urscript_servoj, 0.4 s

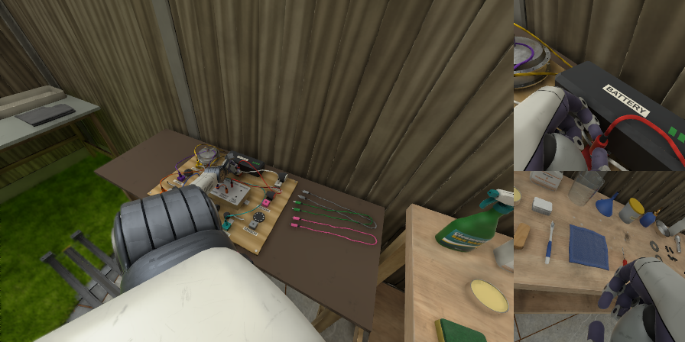R joints -46 70 68 124 79 -79 16, 392 -472 1202, 0 0 -100, 100 0 0, 6, tips 18 32 106, 18 62 108, 7 44 74, -10 40 66, -22 39 59. L joints -8 42 24 51 55 -12 50, 413 767 847, 73 -5 -68, -7 -100 -1, 1, tips 16 -35 106, 19 -58 109, 7 -45 63, -10 -43 55, -22 -42 50. Torso joints 841. Base. Head 58 43. Camera 93 69 1558, 38 62 -69, 85 -52 0
servoj([-0.7978, 1.2170, 1.1800, 2.1691, 1.3770, -1.3783, 0.2717]) # right
rq_move(238) # right
set_thumb([0.018, 0.032, 0.106]) # right
set_index([0.018, 0.062, 0.108]) # right
set_middle([0.007, 0.044, 0.074]) # right
set_ring([-0.010, 0.040, 0.066]) # right
set_little([-0.022, 0.039, 0.059]) # right
servoj([-0.1433, 0.7266, 0.4243, 0.8973, 0.9520, -0.2135, 0.8675]) # left
rq_move(252) # left
set_thumb([0.016, -0.035, 0.106]) # left
set_index([0.019, -0.058, 0.109]) # left
set_middle([0.007, -0.045, 0.063]) # left
set_ring([-0.010, -0.043, 0.055]) # left
set_little([-0.022, -0.042, 0.050]) # left
set_torso([0.841])
set_base([0.000, 0.000, 0.0000])
set_head([1.0196, 0.7592])

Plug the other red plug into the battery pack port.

servoj([-0.7977, 1.2171, 1.1799, 2.1683, 1.3774, -1.3781, 0.2712]) # right
rq_move(237) # right
set_thumb([0.018, 0.031, 0.106]) # right
set_index([0.018, 0.062, 0.107]) # right
servoj([-0.1467, 0.7322, 0.4061, 0.8834, 0.9803, -0.1999, 0.8559]) # left
rq_move(255) # left
set_thumb([0.022, -0.059, 0.090]) # left
set_index([0.024, -0.034, 0.090]) # left
set_ring([-0.010, -0.044, 0.055]) # left
set_little([-0.022, -0.042, 0.051]) # left
set_base([0.000, 0.000, 0.0001])
set_head([1.0177, 0.7593])
